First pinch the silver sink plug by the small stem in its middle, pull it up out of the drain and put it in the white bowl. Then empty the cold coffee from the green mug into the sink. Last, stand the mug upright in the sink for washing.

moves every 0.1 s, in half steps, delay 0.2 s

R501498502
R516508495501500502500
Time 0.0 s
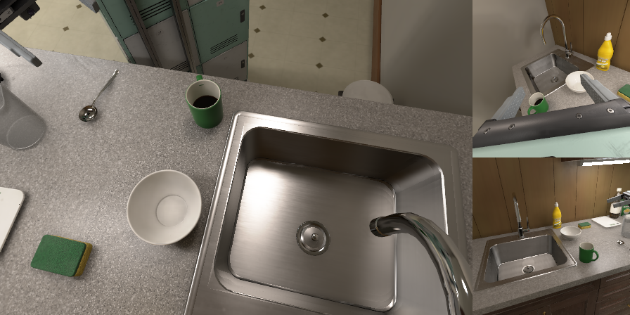C568 R433571328579530446442505419110e402470372

R541522481502502503500
R568540467504504505500
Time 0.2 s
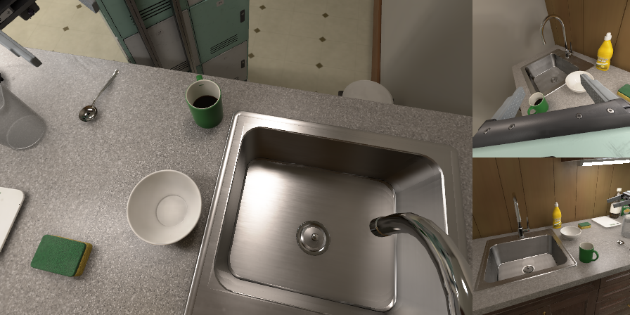C568 R433571328579530446442505419110e401470372

R583550457503504508500
R590556452505504509500
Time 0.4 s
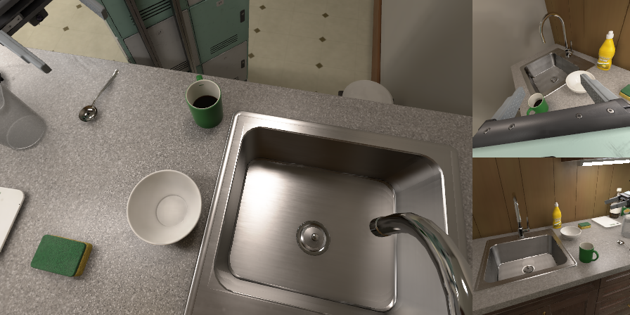C568 R437574326578532446442505419110e402471370

R592558452506504508500
R594558451506506508500
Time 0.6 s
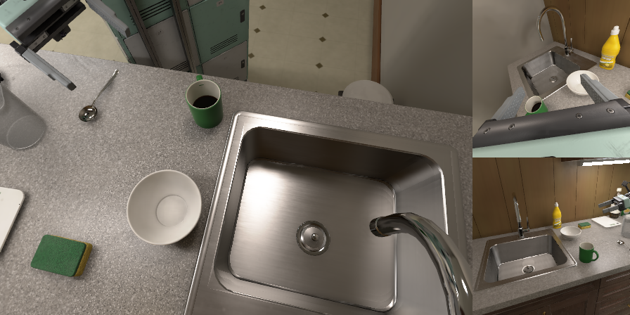C568 R446579321577534445441505420110e404474364

R594558451506506508494
R592558452505506509500
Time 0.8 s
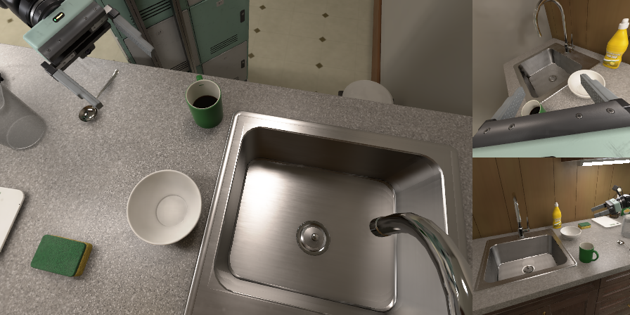C568 R454585316575537445439505421110e408477358

R591558454505504509485
R591558454505504509500
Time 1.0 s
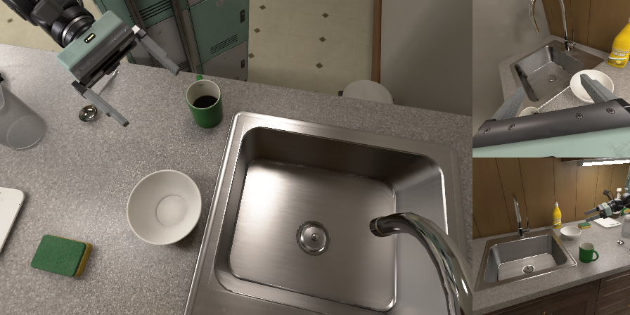C568 R463591311573540445438505422110e412481351

R591560454505504509476
R591562456506506508500
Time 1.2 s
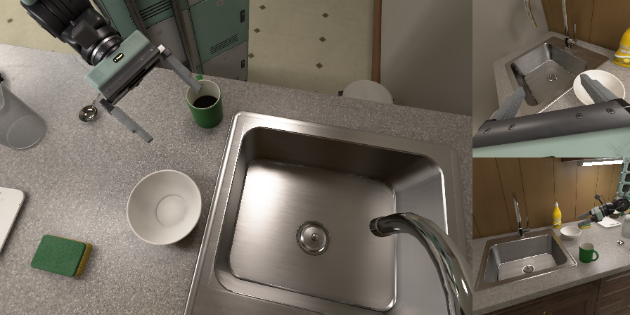C568 R472597306571543444437504423097e418486345

R591564456506506508491
R589566458505506509500
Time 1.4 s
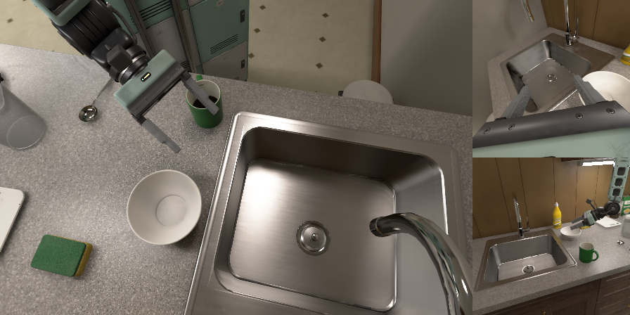C568 R481603301569546444436504424086e425490340

R586568460505504509491
R585572463505504509500
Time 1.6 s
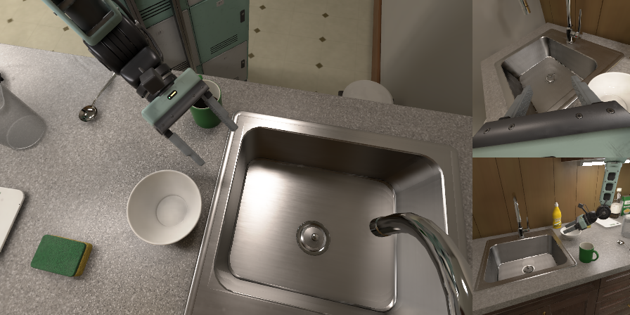C568 R489609297567549444434504425077e432496335

R585574463506506508491
R584578464506506511500
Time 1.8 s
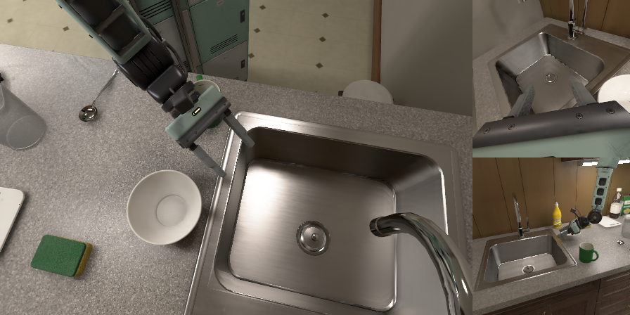C568 R500618292564552444433504426068e444504330

R581580467506506511491
R576582468505504509500
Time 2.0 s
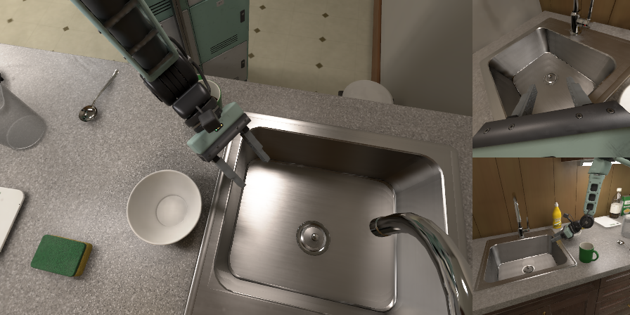C568 R506624289562554444432503427059e448507329

R575584469506506508500
R574586467506506508500
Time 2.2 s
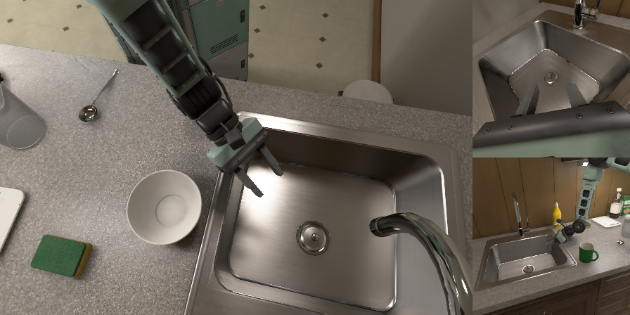C568 R516634285559558444430502428050e459517326

R573586470506506508500e565582502
R569588468505504509500e574588510
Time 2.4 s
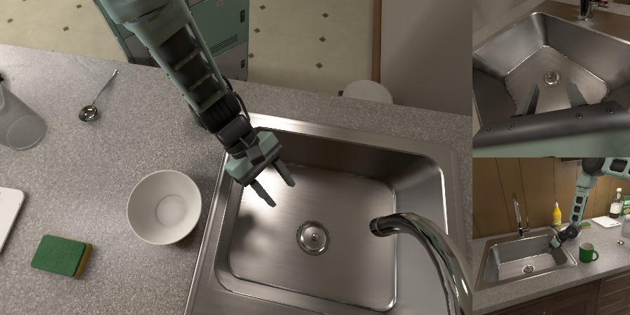C568 R521640282557560444429502430050e463521326

R566590468505504509497e602586529
R561584467503504508497e612582542
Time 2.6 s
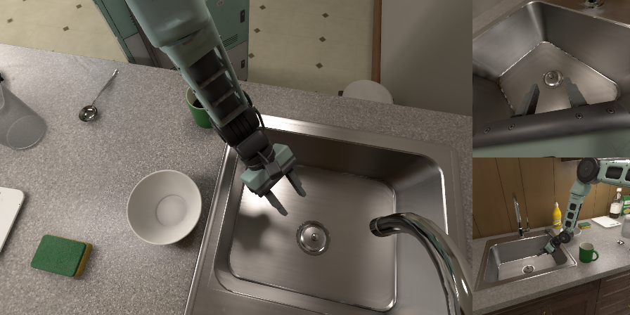C568 R528649279555563445428502431050e470529326

R552574469503504508497
R536554474502504506497e551564529
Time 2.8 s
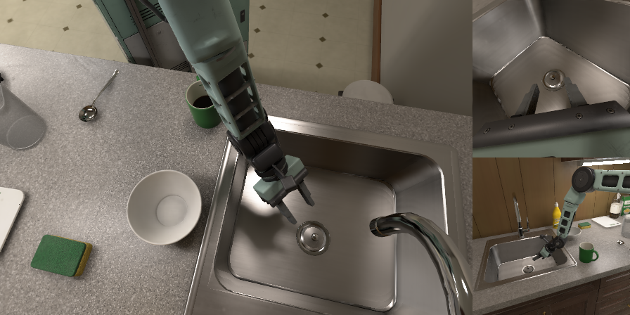C568 R534658275552565445427501432050e478538328

R524538481e528550519
R511518491501502502500
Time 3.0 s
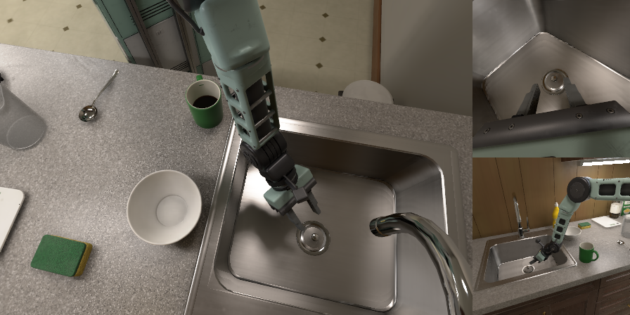C568 R539665272550567446426500432047e487546332

hold
R499500498
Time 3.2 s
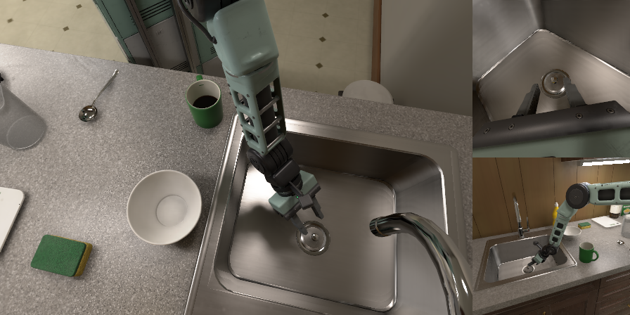C568 R541668271549568446426500433047e490552334

hold
hold
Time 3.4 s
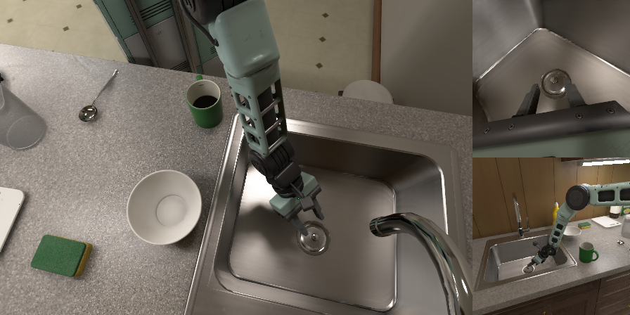C568 R541669270549568446426500433047e490553334

hold
R500496503
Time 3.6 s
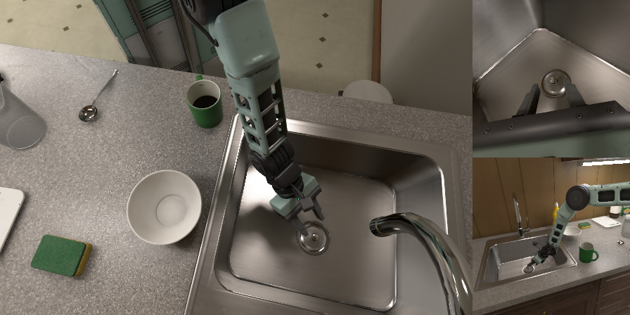C568 R541669270549568446425500433047e490553334

hold
R500496503
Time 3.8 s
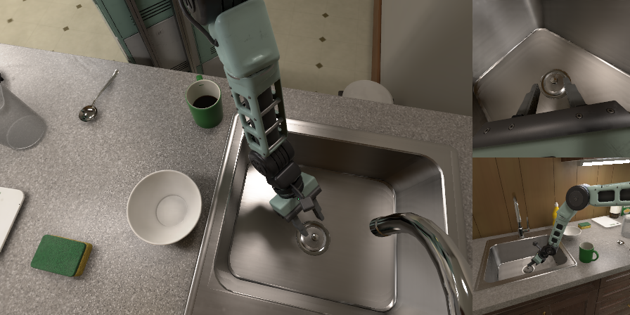C568 R541669270549568446425500433047e490553334

R498496501
hold
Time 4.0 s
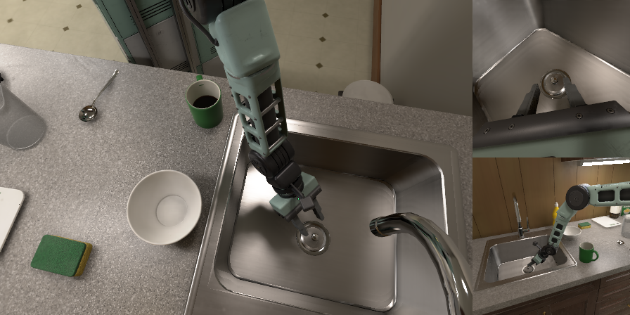C568 R541669270549568446425500433047e490553334

hold
hold
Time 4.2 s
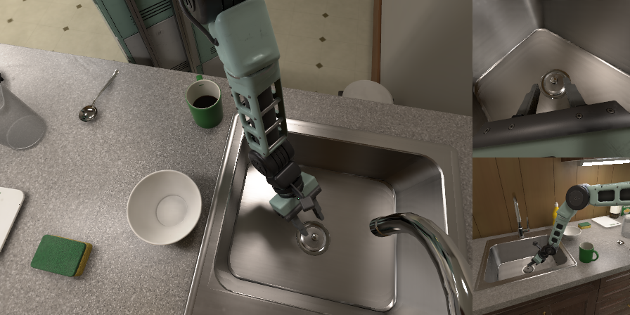C568 R541668270549568446425500433047e490552334

R513520484
R526544469
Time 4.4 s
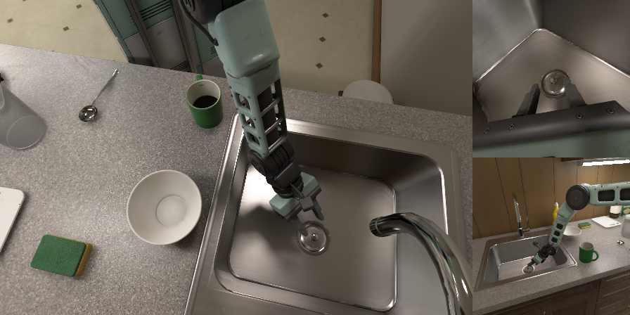C568 R541668270549568446425500433047e490552334

R530560464
R522556473
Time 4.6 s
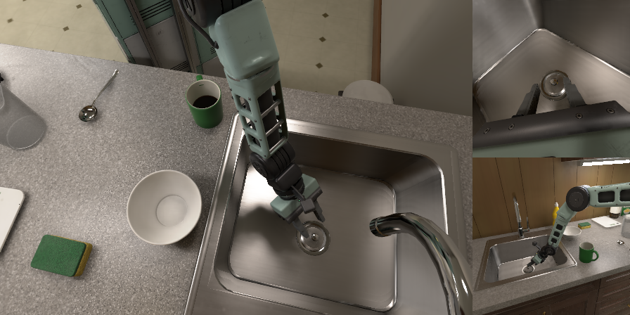C568 R543671268549568446425500433047e490554334

R513544484
R505528493
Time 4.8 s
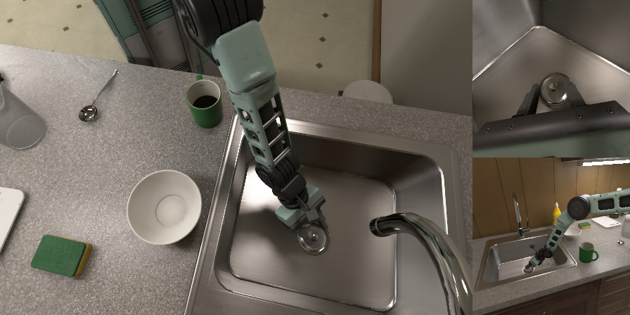C568 R546677265549568446426500433047e489564335

R502512499
hold
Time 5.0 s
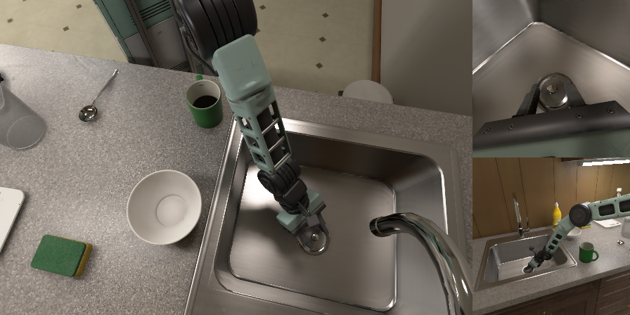C568 R547681263549568446425500433047e488572337

hold
hold
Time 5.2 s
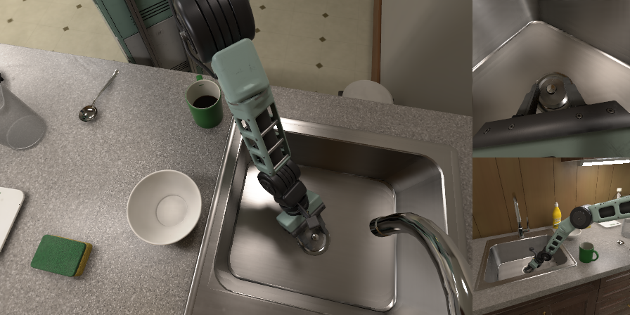C568 R547682263549568446425500433047e487575338

hold
hold
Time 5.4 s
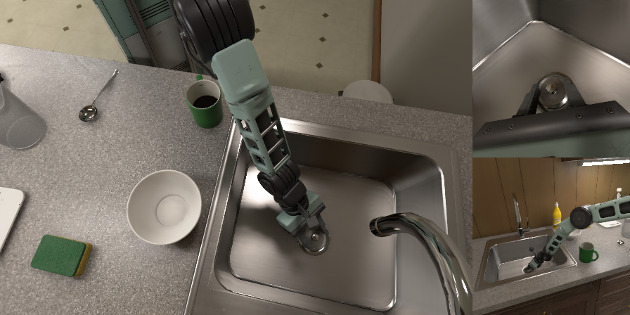C568 R547682263549568446425500433047e487575338

R502498503
hold
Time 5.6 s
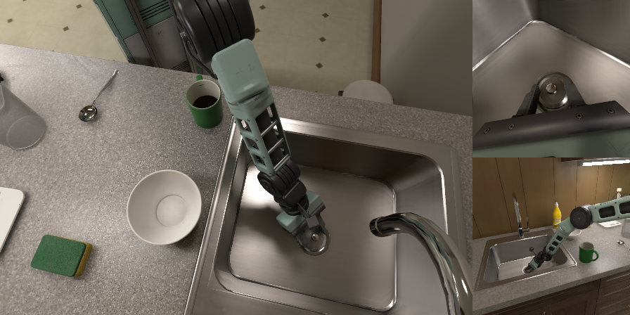C568 R547682263549568446425500433047e487575338

hold
hold
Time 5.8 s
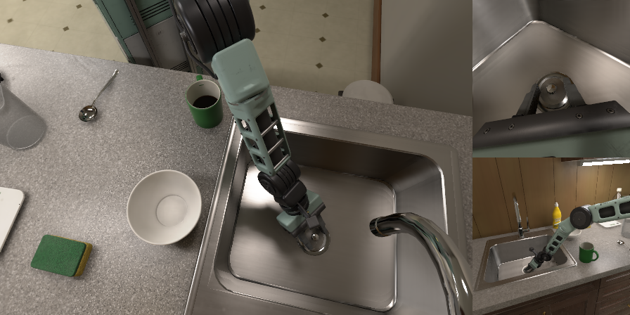C568 R547682263549568446425500433047e487575338

R500496503500500500460
R500496503500500500460
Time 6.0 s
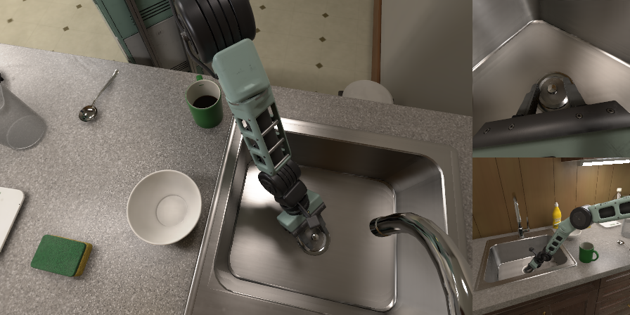C568 R547682263549568446425500433047e487575338

R500496503500500500460
R500498503500500500462
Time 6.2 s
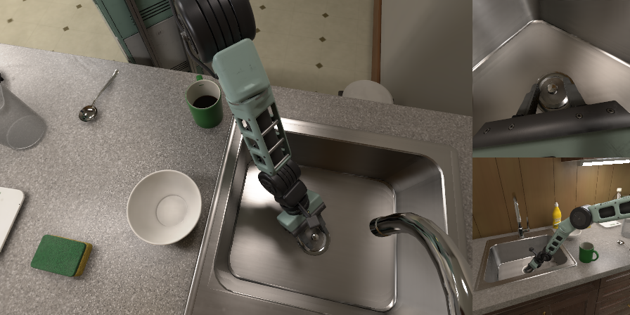C568 R547682263549568446425500433038e487575338

hold
hold
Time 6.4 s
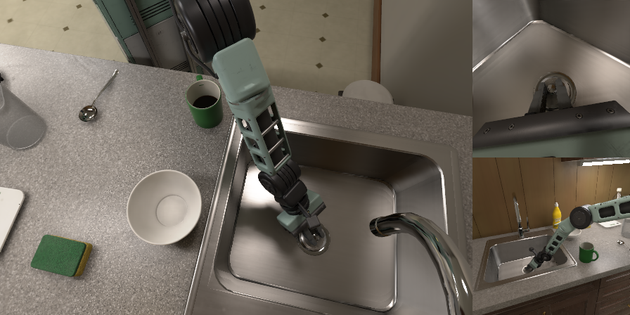C568 R547682263549568446425500433019e487575338

R500496503
R500478503
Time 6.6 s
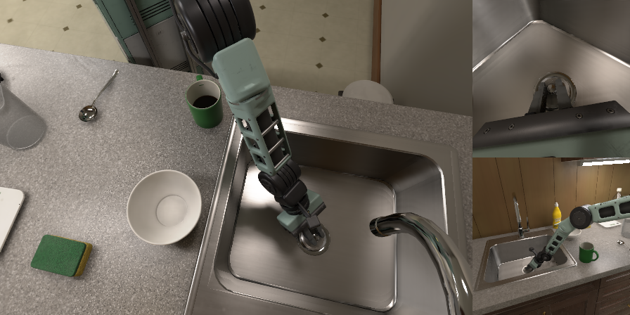C568 R547682263549568446425500433019e487575338

R498454501
R493424501500504500500
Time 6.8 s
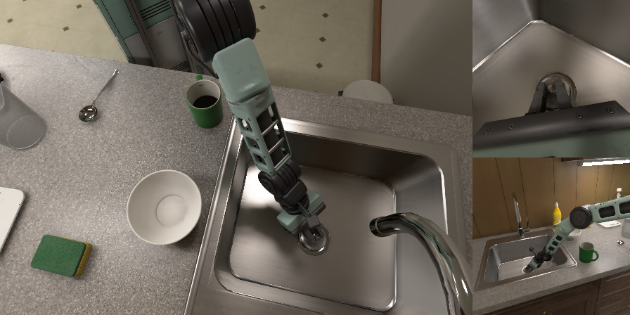C568 R547682263549568446425500433019e488575338

R480412503501510502500e536386494
R461400505501514502500e553374509
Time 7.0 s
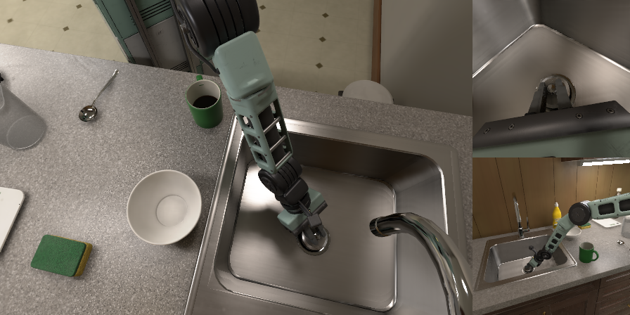C568 R546675263548568446425500434019e489566336

R442396505501516502500e550372519
R428394506501518502500
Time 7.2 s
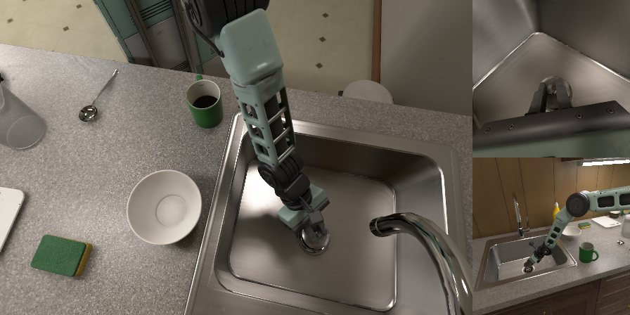C568 R545669264547569444423500436019e491560336

R421400506501518502500e532388528
R416404510501516502500e529402530
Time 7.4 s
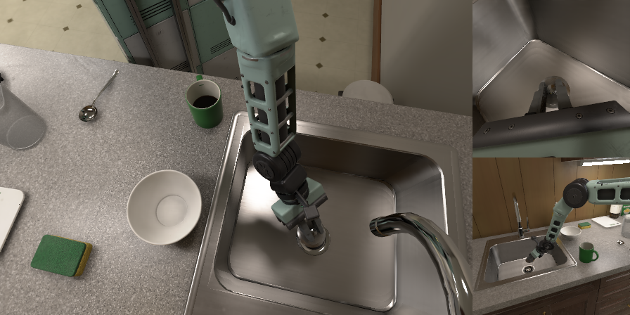C568 R539659264544569442420500440019e496547337

R415408511501516502500e519406531
R409412511504516502500e496410518
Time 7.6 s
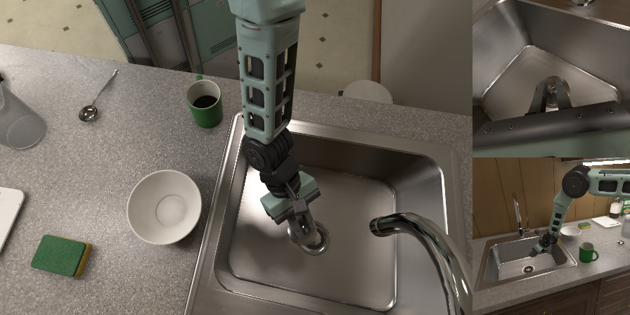C568 R529648265539570440416500446019e500532341

R409414511504516502500e488412517
R405418512503516500500e485420517
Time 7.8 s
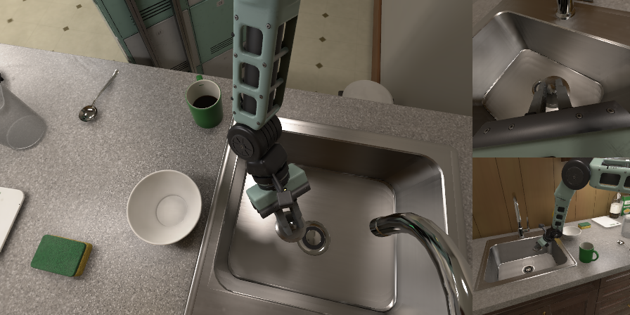C568 R523641266536570439414500449019e501527342

R403422513501516502500e477424513
R397428512501516502500
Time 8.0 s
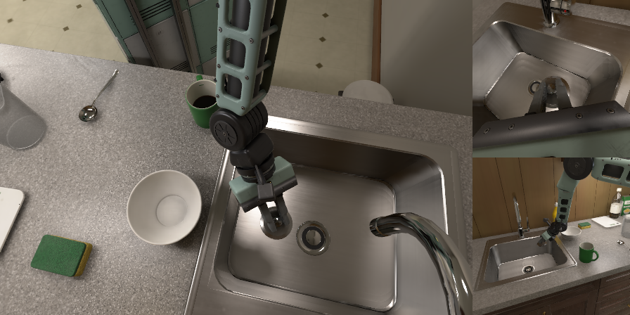C568 R514633267533571438411501454019e500518344

R392434512502518503500
R390446516504516502500
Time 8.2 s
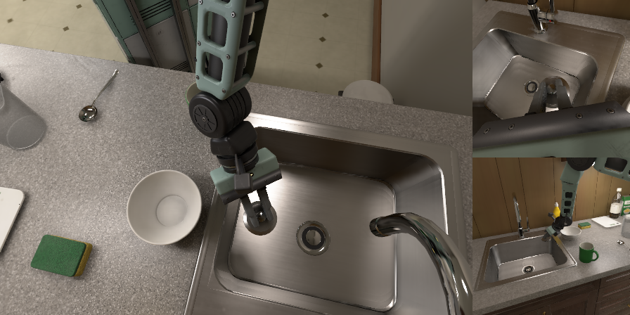C568 R505626268529572437409501459019e498511345

R383456516501518502500
R378466517501516502500
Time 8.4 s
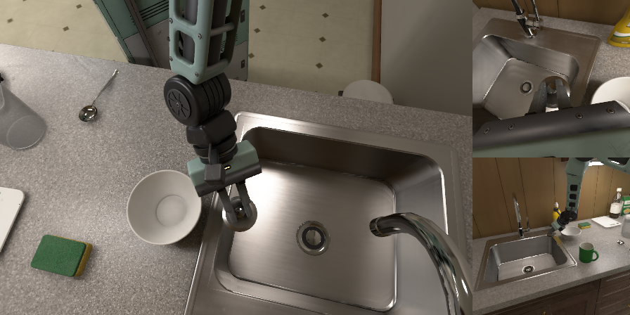C568 R495620269525572436407500464019e494504346

R381478517501516502500
R390488516503516500500
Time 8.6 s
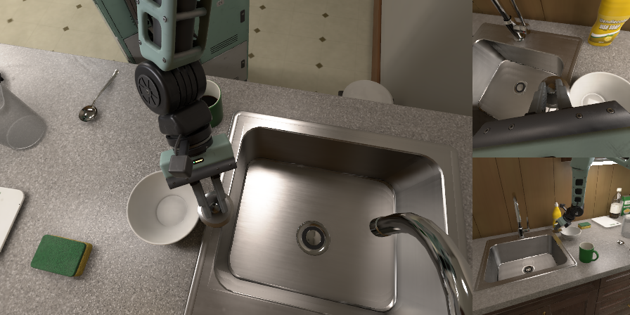C568 R483616271521573435405500469019e489499345

R406498513503514500500
R432506511501510502500
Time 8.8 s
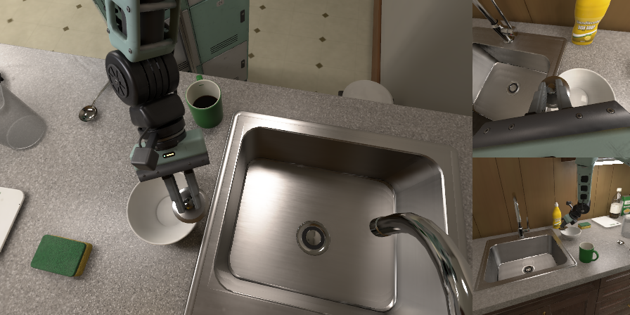C568 R469615272517574434403500475019e482496343

R457510506501508502500
R481508505
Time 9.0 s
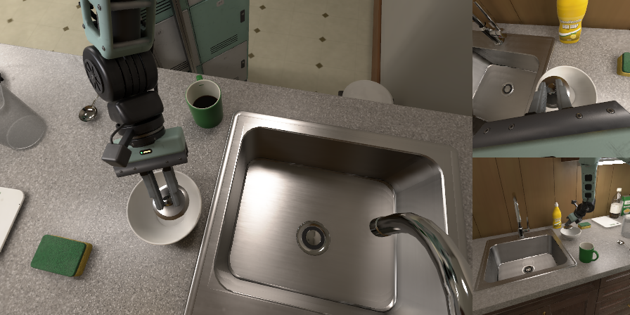C568 R463615273515574434402500479019e480496343

hold
hold
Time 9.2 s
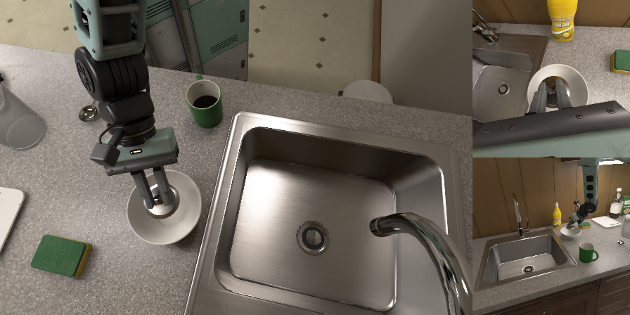C568 R460616273513574434402500481019e479497341

hold
R501528502
